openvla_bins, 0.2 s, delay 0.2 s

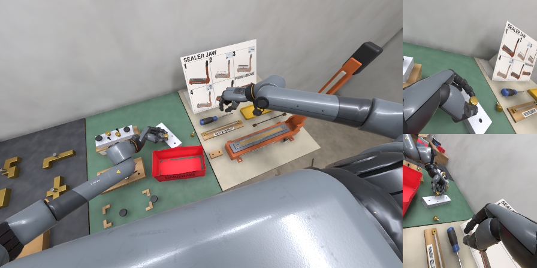R 106 -114 689, -17 40 90, -87 -48 5, 0, tips 17 37 124, 24 56 125, 6 44 75, -13 40 67. L -180 10 749, 82 13 55, 31 71 -63, 7, tips 17 -29 123, 25 -61 125, 6 -45 67, -13 -42 60. Base. Camera 718, 0 -50 -87

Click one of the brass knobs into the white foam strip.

128 128 128 128 128 128 0 128 128 128 128 128 128 128 128 128 128 128 128 129 130 132 128 128 128 0 128 128 128 128 128 128 128 128 128 128 128 128 128 128 128
